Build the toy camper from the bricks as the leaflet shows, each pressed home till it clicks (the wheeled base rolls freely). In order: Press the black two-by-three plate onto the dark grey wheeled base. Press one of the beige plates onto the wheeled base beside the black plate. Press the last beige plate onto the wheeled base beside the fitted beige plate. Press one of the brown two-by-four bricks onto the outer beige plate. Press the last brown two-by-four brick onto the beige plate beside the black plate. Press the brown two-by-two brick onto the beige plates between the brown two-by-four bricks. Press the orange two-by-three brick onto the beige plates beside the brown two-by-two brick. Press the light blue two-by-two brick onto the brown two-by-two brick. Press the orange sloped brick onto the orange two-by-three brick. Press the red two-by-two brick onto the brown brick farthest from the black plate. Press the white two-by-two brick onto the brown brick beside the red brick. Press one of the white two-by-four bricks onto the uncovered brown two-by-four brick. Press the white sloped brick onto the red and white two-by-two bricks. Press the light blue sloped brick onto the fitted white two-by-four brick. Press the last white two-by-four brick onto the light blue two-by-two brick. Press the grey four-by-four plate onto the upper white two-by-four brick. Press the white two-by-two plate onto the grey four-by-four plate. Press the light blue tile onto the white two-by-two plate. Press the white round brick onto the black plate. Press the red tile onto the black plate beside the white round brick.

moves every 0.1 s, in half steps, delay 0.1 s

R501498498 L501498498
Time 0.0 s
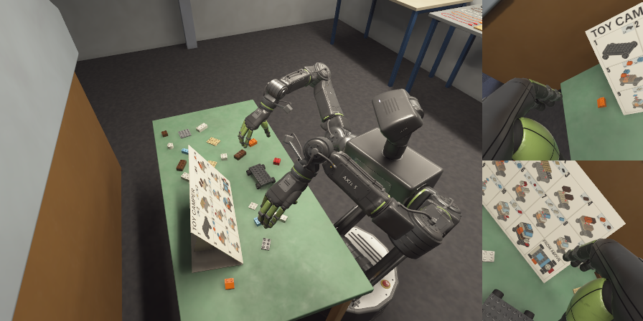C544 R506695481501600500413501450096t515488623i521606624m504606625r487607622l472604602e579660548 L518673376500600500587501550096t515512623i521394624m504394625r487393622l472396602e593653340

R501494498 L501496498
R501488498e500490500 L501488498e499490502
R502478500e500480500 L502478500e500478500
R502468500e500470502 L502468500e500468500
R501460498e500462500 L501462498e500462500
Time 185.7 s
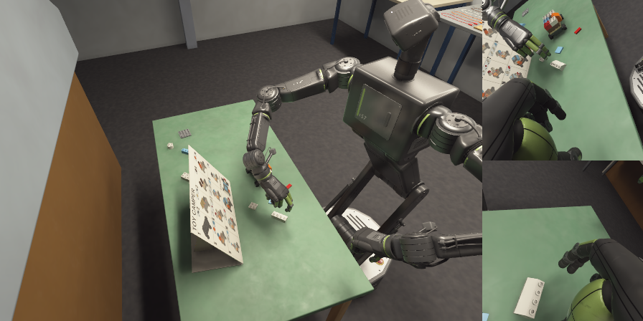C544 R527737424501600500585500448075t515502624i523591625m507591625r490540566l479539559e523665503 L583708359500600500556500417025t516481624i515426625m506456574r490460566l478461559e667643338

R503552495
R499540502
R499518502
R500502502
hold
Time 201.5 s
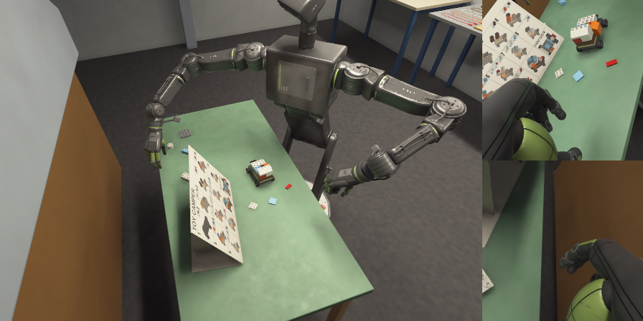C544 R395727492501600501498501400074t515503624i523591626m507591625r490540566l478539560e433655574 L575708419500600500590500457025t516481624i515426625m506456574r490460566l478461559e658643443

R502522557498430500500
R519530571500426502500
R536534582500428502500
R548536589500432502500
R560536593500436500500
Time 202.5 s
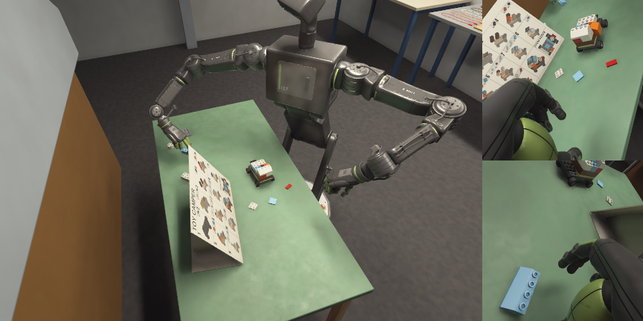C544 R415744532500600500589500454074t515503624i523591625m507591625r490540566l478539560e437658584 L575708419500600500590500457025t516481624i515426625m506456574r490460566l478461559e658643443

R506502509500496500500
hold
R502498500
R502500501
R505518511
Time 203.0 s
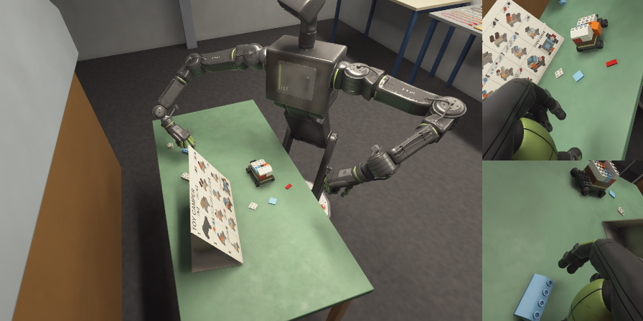C544 R416745533500600500590500456074t515503624i523591625m507591625r490540566l478539560e437658584 L575708419500600500590500457025t516481624i515426625m506456574r490460566l478461559e658643443

R507538519500498500500
R504542516
R502536510
R503520503
R502506501
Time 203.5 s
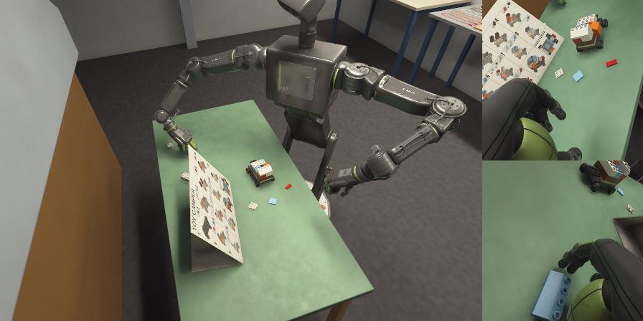C544 R417755536501600500590499456074t515503624i523591625m507591625r490540566l478539560e438663582 L575708419500600500590500457025t516481624i515426625m506456574r490460566l478461559e658643443

hold
hold
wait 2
R500496500
hold
R500496500
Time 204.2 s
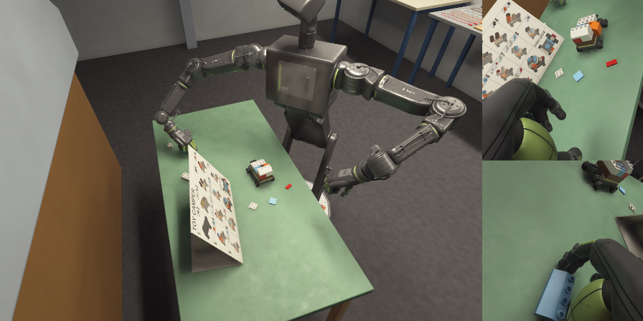C544 R417754536500600500590500456074t515503624i523591626m507591625r490540566l478539560e438663582 L575708419500600500590500457025t516481624i515426625m506456574r490460566l478461559e658643443

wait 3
Rt500507500i500496500m500495500
hold
Rt500506500i500496500m500495500
Rt500505500i500496500m500495500
Rt500505500i500495500m500495500
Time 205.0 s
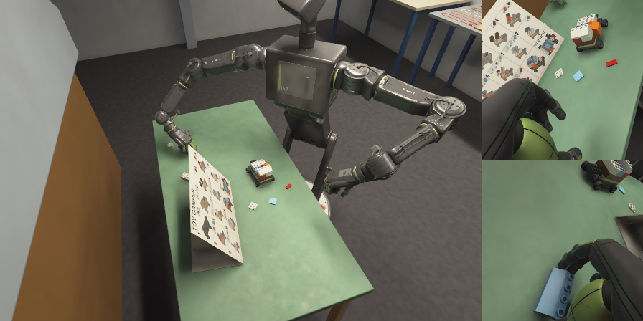C544 R417754536500600500590500456061t515509624i523586625m507585625r490540566l478539560e438663582 L575708419500600500590500457025t516481624i515426625m506456574r490460566l478461559e658643443

Rt499500500i501500500m500501500
Rt500513500i500495500m500495500r500500499l501500499
Rt501527496i499489499m499488498r500500497l501500497
Rt503536492i498483498m499482496
Rr500500497l501500497
R504486501500498502500t503535492i499481498m500481496r500500497
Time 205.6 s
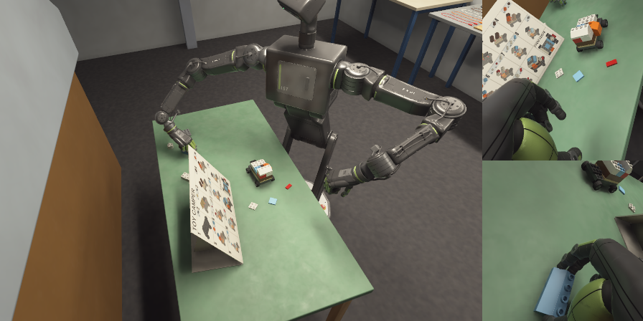C544 R417754536500600500590500456058t515512624i523585625m506585625r490540563l479539557e438663582 L575708419500600500590500457025t516481624i515426625m506456574r490460566l478461559e658643443

R510464498500496502500r500500497l500500498
R534454486500486500500r500500497l500500498
R573464470500470500500
R601476459500460500500r500501497l500501498e496486499
R613480456500460500500
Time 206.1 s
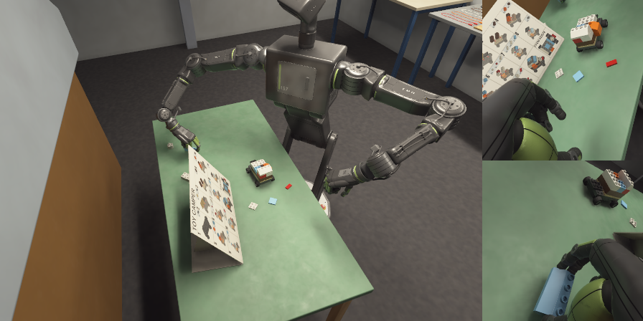C544 R428747531499600500596500472058t515512625i524585625m507585625r490540559l479540554e437657585 L575708419500600500590500457025t516481624i515426625m506456574r490460566l478461559e658643443

R615480457500466500500
R617480465500474498500r500501499l500501499
R617478472500486498500
R618472477500498498500
R615466474500504498500r499501499l500501499
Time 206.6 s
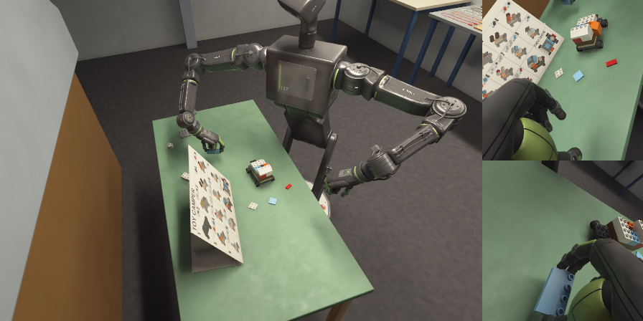C544 R462740520500600500600500495058t515512625i524585625m507585625r490541557l478541552e437658584 L575708419500600500590500457025t516481624i515426625m506456574r490460566l478461559e658643443

R611462467
R606460454500494498500e493526452
R601462442500480498500
R597464435500468500500
R594466430500458500500
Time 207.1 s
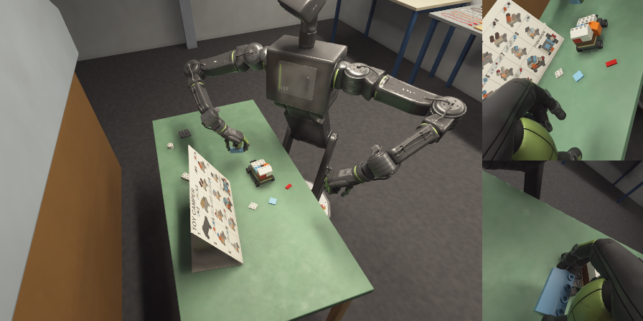C544 R491730507500600500600500507058t515512625i524585625m507585625r490542556l478542551e436668567 L576708419500600500590500457025t516481624i515426625m506456574r490460566l478461559e658643443

R590470429500454500500
R582478431500456500500
R562496450500466500500e531520392
R531520476500480498500
R509526494
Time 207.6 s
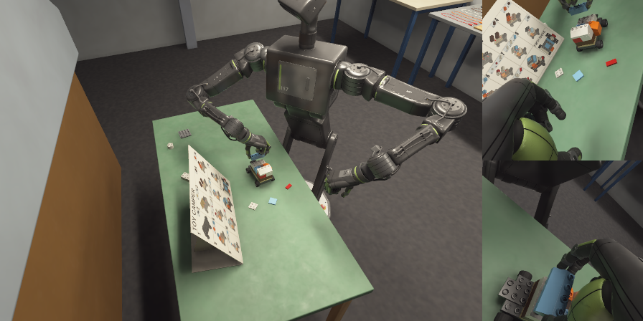C544 R510728491500600501591500541057t515512625i524585625m507585625r490542556l478542551e443677537 L576708418500600500590500457025t516481624i515426625m506456574r490460566l478461559e658643443

R500514502
R499502504498500500500
hold
hold
R497508503
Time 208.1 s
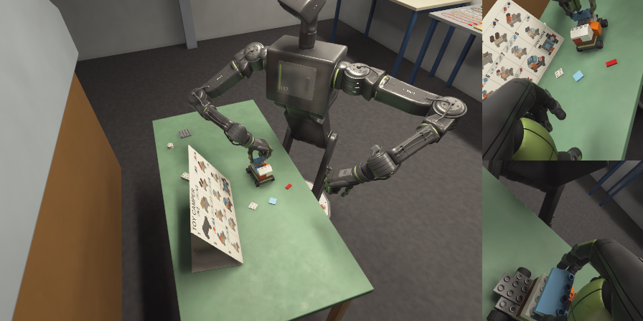C544 R510730491500600500591500541057t515512625i524585625m507585625r490542556l478542551e443678537 L576708419500600500590500457025t516481624i515426625m506456574r490460566l478461559e658643443

R493518504
R495516503498500500500
R499508502
R500506502
R500504502
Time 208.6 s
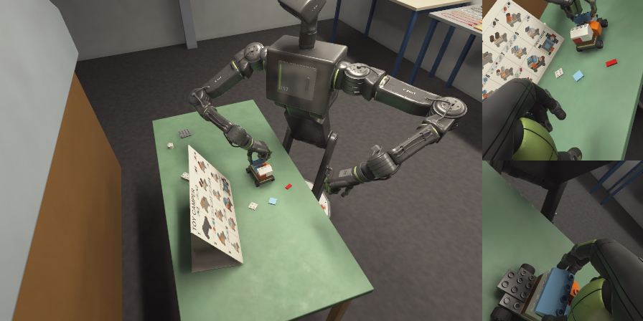C544 R509734492500600499591500541057t515512625i524585625m507585625r490542556l478542551e444679538 L576708419500600500590500457025t516481624i515426625m506456574r490460566l478461559e658643443

R499502502t504535491i498481498r500501499
hold
hold
hold
hold
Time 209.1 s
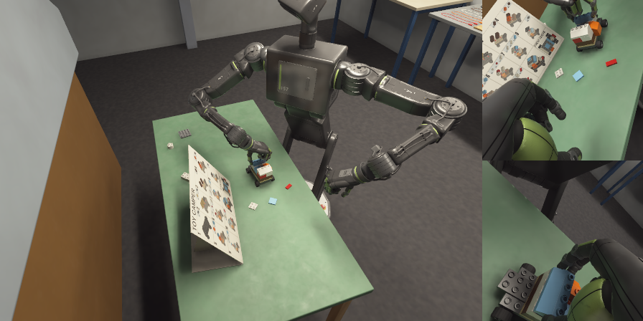C544 R509734492500600499591500541057t515512624i523585625m507585625r490543556l478542551e444679538 L576708419500600500590500457025t516481624i515426625m506456574r490460566l478461559e658643443

hold
hold
R499512504491500496500
R498522507484500494500
R496528509486500495500
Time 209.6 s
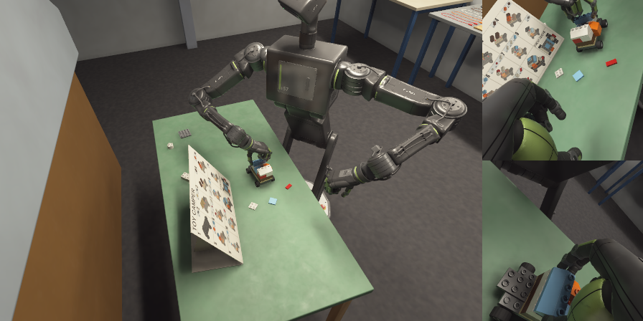C544 R509735491503600493591500541057t515512624i523584625m507584625r490543556l478542551e443679541 L576708419500600500590500457025t516481624i515426625m506456574r490460566l478461559e658643443

R496532507493500498500t503536492i499482498
R497528505502502501500
R498520500507502504500
R498514500507500504500
R497512503505500505500
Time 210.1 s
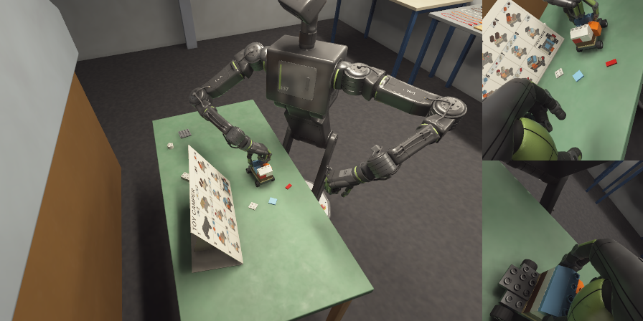C544 R509738491503600494591500541057t515511624i523584625m507584624r490543556l478542551e444680541 L576708419500600500590500457025t516481624i515426625m506456574r490460566l478461559e658643443

R497500505
R497488505500500500500
R497488503
hold
hold
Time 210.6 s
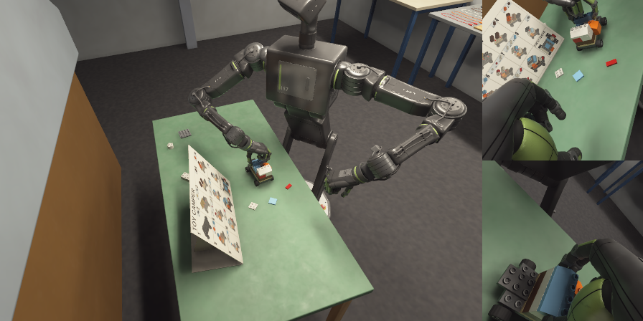C544 R509736492503600495591500541057t515511624i523584625m507584625r490543556l478542551e443680541 L576708419500600500590500457025t516481624i515426625m506456574r490460566l478461559e658643443

hold
hold
hold
hold
R499498504
hold
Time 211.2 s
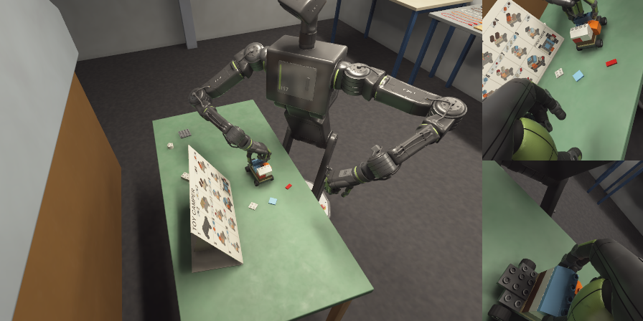C544 R509736492502600495591500541057t515511624i523584625m507584625r490543556l478542551e443680541 L576708419500600500590500457025t516481624i515426625m506456574r490460566l478461559e658643443

hold
hold
R500502502t501519498i500491500m500491499
R500504502t499500500i500499500m500499500
Rt500498500i500502500m500502500
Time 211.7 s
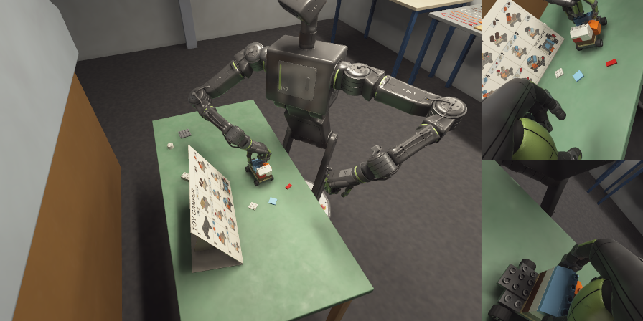C544 R509737492502600495591500541059t515510624i524584625m507584625r490543556l478542551e444680541 L576708419500600500590500457025t516481624i515426625m506456574r490460566l478461559e658643443

Rt500497500i500504500m500504500
Rt500490499i500510500m500510500r500499502l500499501
R499494502i500507500m500508500r501497503l501498505
R497472505t500495500i500502500m499502500r500498506l500499503
R491452513500498500500t500501501r500499504l501499505
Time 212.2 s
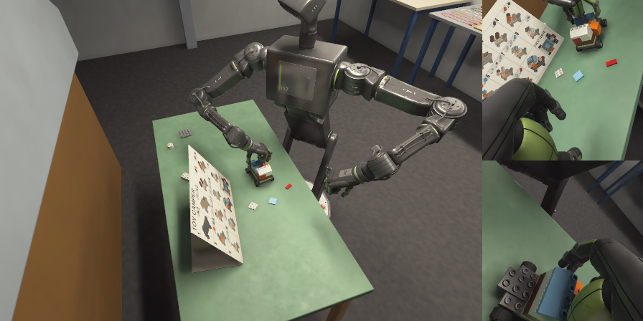C544 R509734492503600495591500541078t515500624i524593625m507593625r490540559l478541554e443679541 L576708419500600500590500457025t516481624i515426625m506456574r490460566l478461559e658643443

R464462540500492502500l500500503
R436486567500490502500m500499500r500500502
R418506584500490500500r500500502l500500502
R408516588502492500500r500500502
R401522582502498500500r500500502
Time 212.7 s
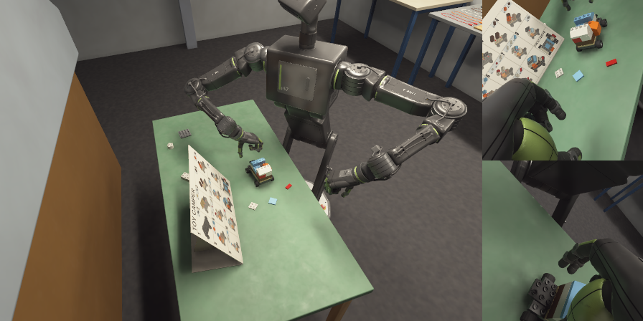C544 R491732509502600495588500548075t515502625i524592625m506591625r490540564l478540558e436670561 L576708419500600500590500457025t516481624i515426625m506456574r490460566l478461559e658643443

R396522571502506501500r500500502l501499501
R389522558502518501500r500500502
R383522543502530501500e500454560
R378522524502542501500
R377520501502554500500
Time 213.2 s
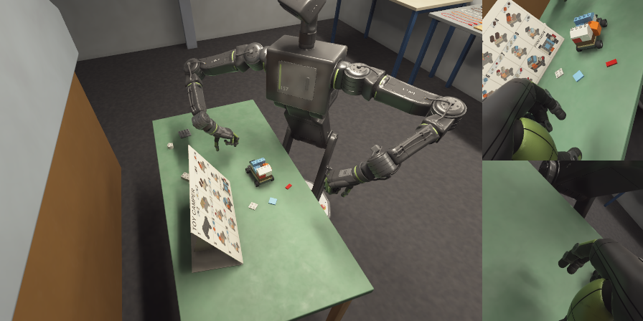C544 R463737522501600496595500532075t515502625i524592625m506591625r490540566l479539559e436658580 L576708419500600500590500457025t516481624i515426625m506456574r490460566l478461559e658643443

R382518473502562500500
R389516451502566501500
R403512425502564501500
R418508407502558500500
R433504395502548500500e497530418
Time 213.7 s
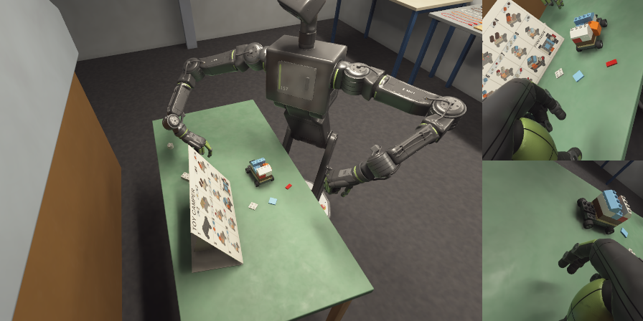C544 R431743507501600499595499470075t515502625i524592625m506591625r490540566l479539559e435664572 L575708419500600500590500457025t516481624i515426625m506456574r490460566l478461559e658643443

R449502391500540502500e499526412
R467500407500528502500e503518421
R481498432500516502500
R493496463
R499498488499502502500
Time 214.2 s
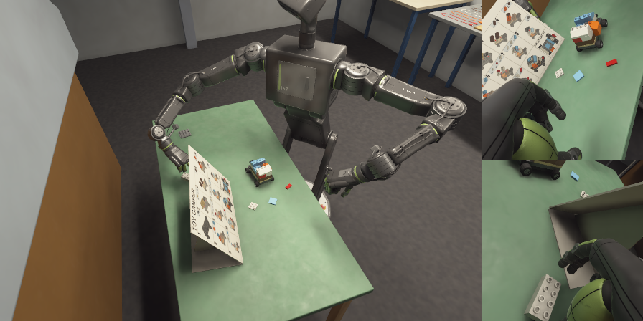C544 R422743487501600500586499449075t515502625i524592625m506591625r490540566l479539559e436668554 L575708419500600500590500457025t516481624i515426625m506456574r490460566l478461559e658643443

hold
R502498501
R502502501
R506520509
R512538514
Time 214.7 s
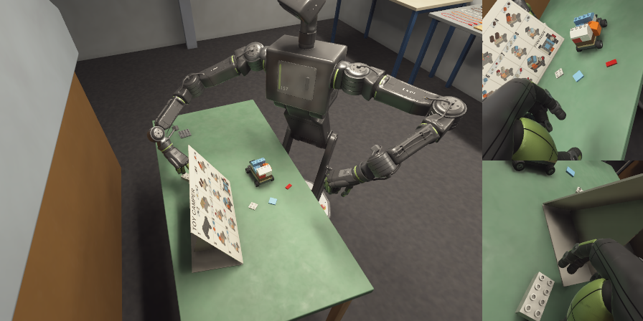C544 R422745487500600500586500448075t515502625i524592625m506591625r490540566l479539559e436669554 L576708419500600500590500457025t516481624i515426625m506456574r490460566l478461559e658643443

R509544512
R506538507500500500500
R503520503
hold
R500498502
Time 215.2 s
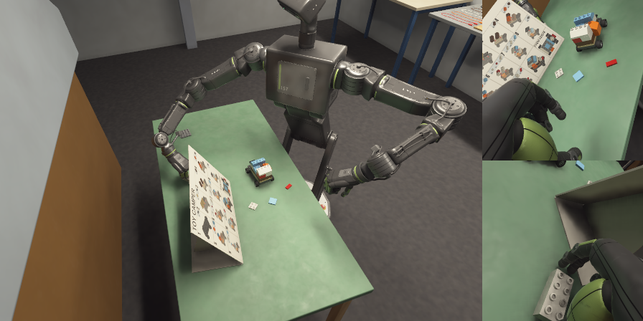C544 R423754488500600500586500449075t515502625i524592625m506591625r490540566l479539559e438673553 L576708419500600500590500457025t516481624i515426625m506456574r490460566l478461559e658643443

hold
Rt500503500i500496500m500495500
hold
Rt500503500i500496500m500495500
Rt500503500i500495500m500495500
Rt500503500m500495500
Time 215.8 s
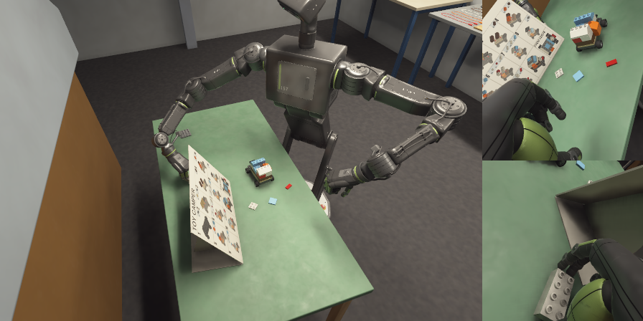C544 R423754488500600500586500449064t515506625i523585625m506584625r490540566l479539559e438673553 L576708419500600500590500457025t516481624i515426625m506456574r490460566l478461559e658643443

Rt500503500i500495500m500495500
Rt500499500i500495500m500499500
Ri500495500m500501500
Rt500506500i500498500m500497500
Rt501522498i499493499m500490498r500501498l500500498
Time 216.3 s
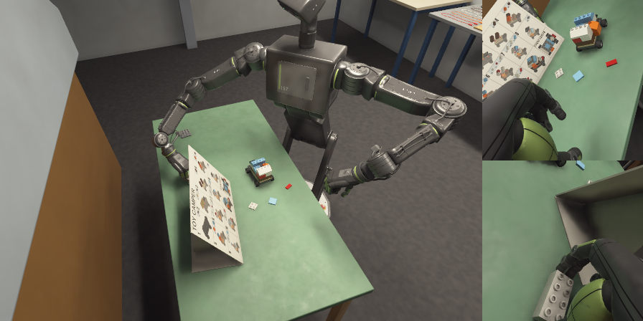C544 R423754488500600500586500449062t515505625i524581626m506582625r490540566l479539559e438673553 L576708419500600500590500457025t516481624i515426625m506456574r490460566l478461559e658643443

Rt502534495i499487498m500484496r500500497
Rt503535494i499484498m500483496r500500497l501500497
R500494502t503536493i499481497m500481495r500500497
R500476502r500500497l501501498
R500454502m499481495r500500497l500500498
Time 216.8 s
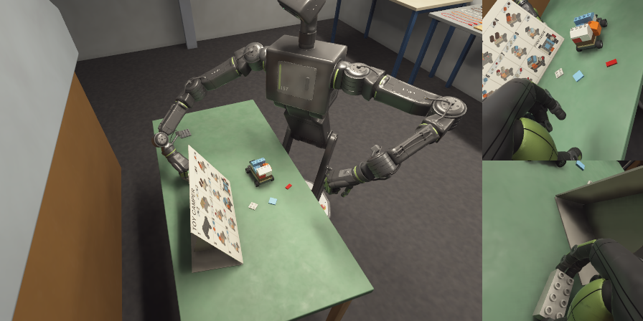C544 R423750488500600500586500449058t515508624i524581625m507581625r490540561l479540555e437672554 L575708419500600500590500457025t516481624i515426625m506456574r490460566l478461559e658643443

R502436501r500500497l500500498
R502426501
R500434502r500501497l500501498e488468519
R500452502e490474511
R500476502
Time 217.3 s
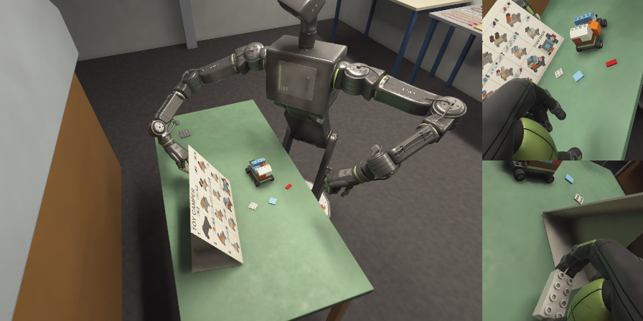C544 R423735488500600500586500449057t515508625i524581625m506581625r490541557l479541552e434664560 L576708419500600500590500457025t516481624i515426625m506456574r490460566l478461559e658643443

R502492501r499501499l500501499
hold
R500498502
Rr500502499 B499500500
B492502500
B478507499
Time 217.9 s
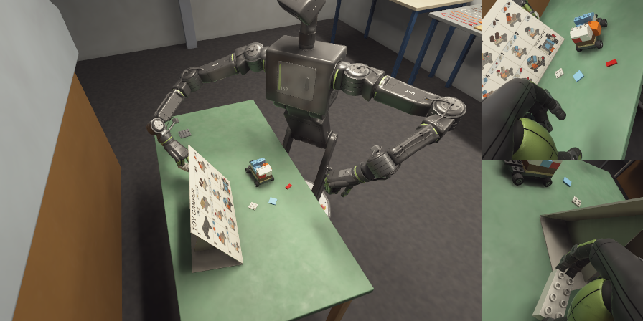C544 R423735489500600500586500449057t515508625i524581625m506581625r490543556l478541551e435664561 L576708419500600500590500457025t516481624i515426625m506456574r490460566l478461559e659643444

B464512497
B454516496
B450518496
B451517496
B459514496
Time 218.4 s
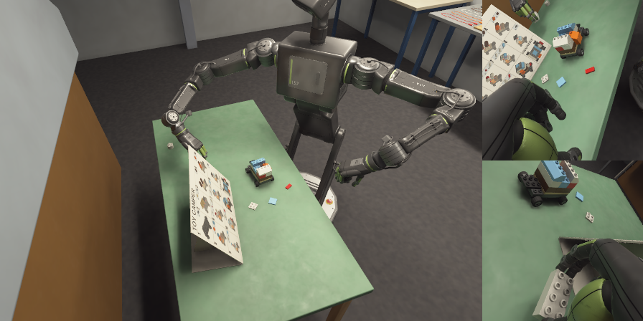C544 R442734506500600499585500448057t515508625i524581625m506581625r490543556l478541551e455664579 L594707434499600500590500456025t516481624i515426625m506456574r490460566l478461559e678643459

B471510498
B487505499
hold
hold
hold
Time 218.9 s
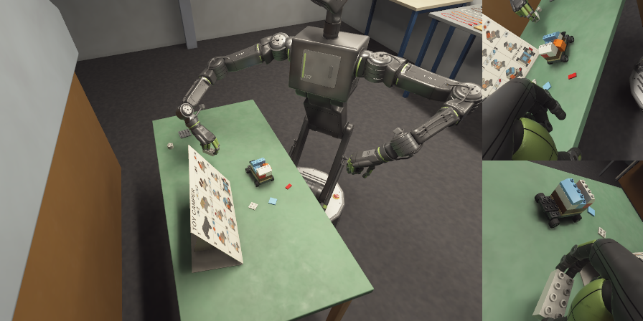C544 R449735512500600500585500447057t515508625i524581625m506581625r490543556l478541551e461664583 L600708439500600500590500456025t516481624i515426625m506456574r490460566l478461559e683643462

hold
hold
hold
hold
hold
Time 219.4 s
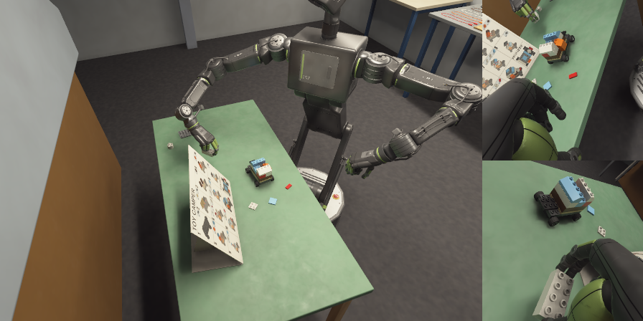C544 R450735512500600500585500447057t515508625i524581625m506581625r490543556l478541551e461664584 L601708440500600500590500456025t516481624i515426625m506456574r490460566l478461559e683643463

hold
R525490492500488500500
R554482478500476500500
R580476466500466500500
R597470458500458500500
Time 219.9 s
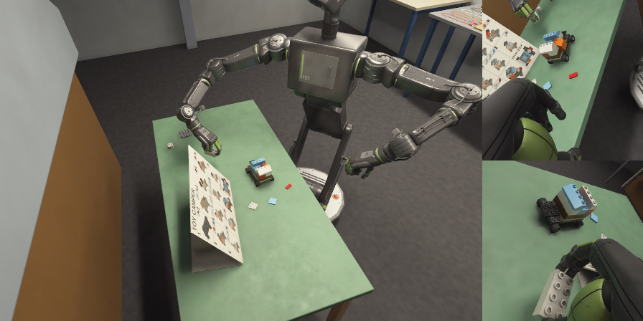C544 R460732508500600500592500461057t515508625i524581625m506581625r490543556l478541551e461664580 L600708440500600500590500456025t516481624i515426625m506456574r490460566l478461559e683643463

R604468454500454500500e501498446
R606468454500452500500
R606468455500452500500
R606468455500452500500
R606468454502454500500
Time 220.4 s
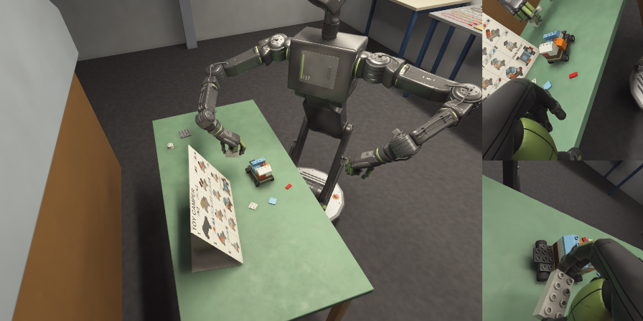C544 R488724495500600500600500506057t515508625i524581625m506581625r490543556l478541551e464665563 L600708440500600500590500456025t516481624i515426625m506456574r490460566l478461559e683643463

R604470454502454500500e529496407
R597478458500456500500
R584486465500462500500
R553508479500478500500
R521526493500492500500
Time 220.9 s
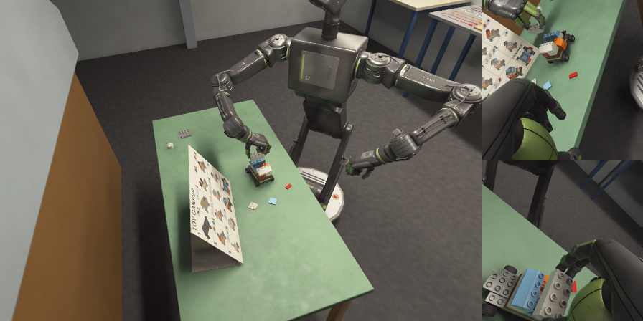C544 R512720484500600501592500540057t515508625i524581625m506581625r490543556l478541551e472665542 L601708440500600500590500456025t516481624i515426625m506456574r490460566l478461559e683643463

R502522501500498498500
R499508504
R499500502498500500500
R500498502
hold
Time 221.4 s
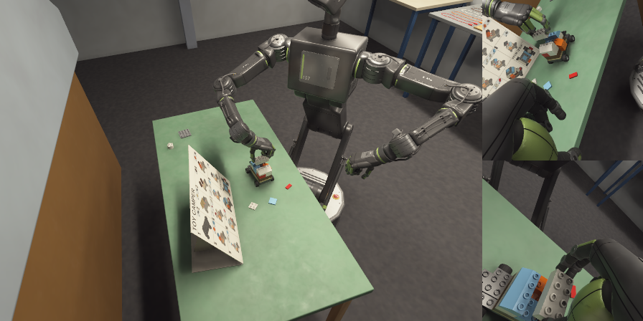C544 R512723484500600500591500541057t515508625i524581625m506581625r490543556l478541551e473667542 L600708440500600500590500456025t516481624i515426625m506456574r490460566l478461559e683643463

R499500504
R498516507
R498530509498498499500
R498526509
R499516504
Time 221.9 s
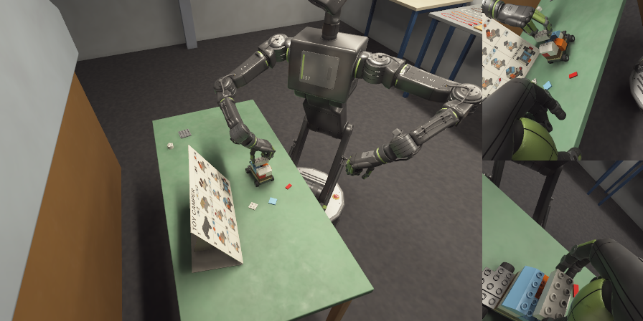C544 R512728485500600499591500542057t515508625i524581625m506581625r490543556l478541551e473669543 L600708440500600500590500456025t516481624i515426625m506456574r490460566l478461559e683643463

R499510502
R500508502
R501504504
hold
hold
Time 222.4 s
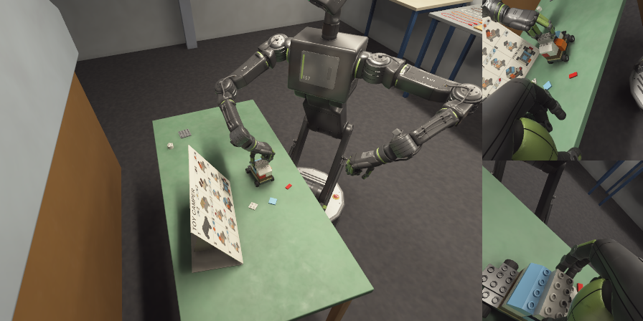C544 R512730485500600499591500542057t515508625i524581625m506581625r490543556l478541551e474670543 L601708440500600500590500456025t516481624i515426625m506456574r490460566l478461559e683643463

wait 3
R500498502
hold
hold
R500506502
R500512502501500498500
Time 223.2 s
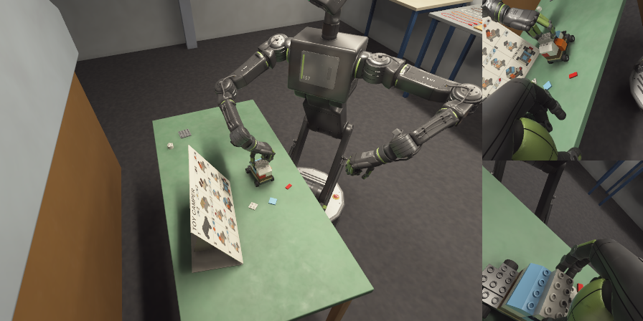C544 R512731485500600499591500542057t515508625i524581625m506581625r490543556l478541551e474671543 L600708440500600500590500456025t516481624i515426625m506456574r490460566l478461559e683643463

R501512504
R499506502
R499504502
R499504502
hold
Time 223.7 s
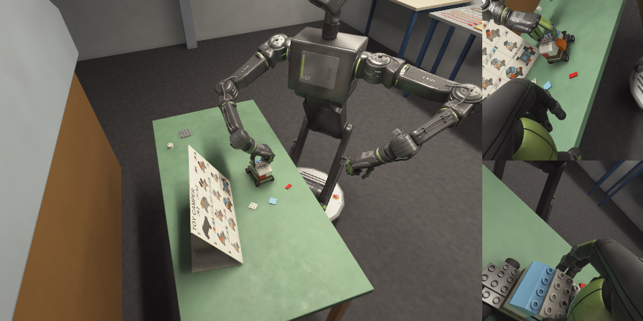C544 R512733485501600500591499542057t515508625i524581625m506581625r490543556l478541551e475672542 L600708440500600500590500456025t516481624i515426625m506456574r490460566l478461559e683643463

hold
R501496504498500500500
R501492504
R499494502
hold
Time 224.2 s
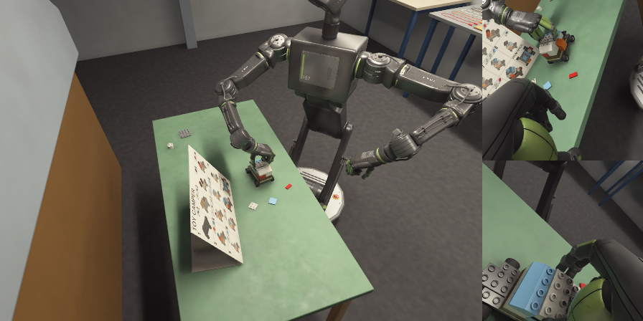C544 R513733485501600499591499542057t515508625i524581625m506581625r490543556l478541551e475672543 L600708440500600500590500456025t516481624i515426625m506456574r490460566l478461559e683643463

R499500502
R500502502
R500502502
R500502502
R499502502
